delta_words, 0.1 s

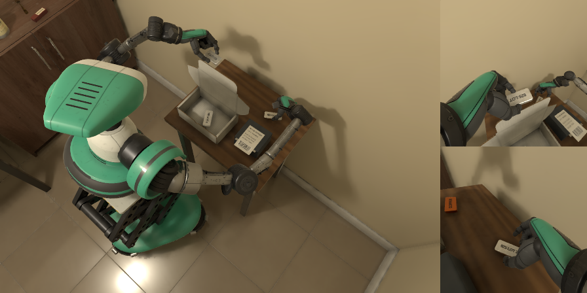R 236 1167 680, -36 93 7, 18 -1 98, 36, tips 15 12 125, 15 82 126, 7 44 74, -10 40 66, -21 39 59. L -34 893 758, 54 76 -36, -72 20 -66, 17, tips 14 -25 124, 15 -69 125, 6 -45 63, -10 -42 56, -22 -42 51. Base. Camera 1998, 0 92 40, 100 0 0

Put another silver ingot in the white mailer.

R right 1 down 15 tipright 1t500500500i500500500m500500500r500500500l500500500 L left 13 down 8 near 50 tipnear 1 ccw 2 tipleft 6 close 15t502483496i503516495m500501501r499501501l500500500 B500500500
